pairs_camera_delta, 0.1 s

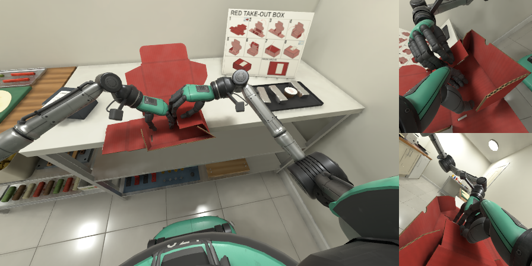R -68 -64 481, -57 56 59, -80 -23 -55, 17, tips 16 36 121, 21 66 124, 4 69 125, -12 68 122, -27 70 109. L -143 -24 531, -2 60 80, -97 18 -16, 46, tips 14 -16 125, 21 -78 126, 4 -78 125, -12 -78 122, -27 -80 109. Base. Head -11 46. Camera 428, 2 -61 -79

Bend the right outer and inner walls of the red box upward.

R: position x=+5 y=-5 z=-4 rotation rx=+0.0 ry=+0.6 rz=+0.8 grip=-9 thumb thumb_x=+0 thumb_y=+6 thumb_z=-1 index index_x=+0 index_y=-6 index_z=-1 middle middle_x=+0 middle_y=-5 middle_z=-1 ring ring_x=+0 ring_y=-2 ring_z=+0 little little_x=+0 little_y=-1 little_z=+0 | L: position x=+0 y=+5 z=+5 rotation rx=-0.1 ry=+0.4 rz=-0.2 grip=-4 thumb thumb_x=+1 thumb_y=-4 thumb_z=+0 index index_x=+0 index_y=+1 index_z=+0 middle middle_x=+0 middle_y=+1 middle_z=+0 ring ring_x=+0 ring_y=+0 ring_z=+0 little little_x=+0 little_y=+0 little_z=+0 | base forward=+0 left=+0 turn_left=+0.0 | head pan=-0.1 tilt=+0.0
